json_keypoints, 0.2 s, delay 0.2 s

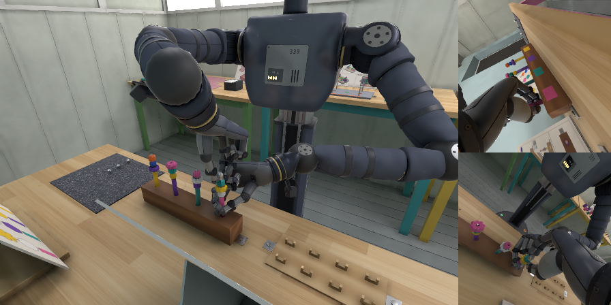R 526 -7 151, 5 6 -100, -99 10 -4, 21, tips 15 29 124, 23 65 125, 6 65 125, -10 40 64, -22 40 57. L 533 -4 65, 96 -11 -26, 11 99 0, 0, tips 14 -41 123, 24 -54 126, 6 -50 124, -10 -43 56, -22 -42 51. Base. Camera 885 204 407, -79 -42 -46, -45 89 -3
{"right": {"points": [520.2, -13.7, 270.7, 546.6, -9.0, 151.9, 505.6, -4.8, 150.1], "thumb": [14.9, 28.7, 124.2], "index": [23.4, 65.3, 125.3], "middle": [6.4, 64.7, 125.1], "ring": [-9.9, 40.1, 64.4], "little": [-21.9, 39.9, 57.3]}, "left": {"points": [417.9, 9.6, 96.1, 534.2, 6.1, 65.1, 531.9, -13.7, 65.2], "thumb": [14.4, -40.5, 123.3], "index": [23.7, -54.1, 125.9], "middle": [6.0, -49.5, 124.1], "ring": [-9.9, -43.0, 56.1], "little": [-21.8, -41.8, 50.8]}, "base": [0.0, 0.0, 0.000]}

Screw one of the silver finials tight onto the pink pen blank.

{"right": {"points": [518.0, -10.9, 272.0, 539.3, 8.3, 153.6, 508.6, -19.6, 150.8], "thumb": [14.9, 28.6, 124.2], "index": [23.2, 65.6, 125.1], "middle": [6.4, 65.2, 125.1], "ring": [-9.9, 40.1, 66.4], "little": [-20.9, 39.9, 58.3]}, "left": {"points": [409.7, 9.3, 96.3, 525.9, 5.2, 65.1, 523.5, -14.7, 65.1], "thumb": [18.2, -72.3, 106.4], "index": [16.4, -27.9, 111.8], "middle": [5.4, -43.0, 120.1], "ring": [-10.1, -42.9, 56.0], "little": [-21.4, -41.8, 50.7]}}
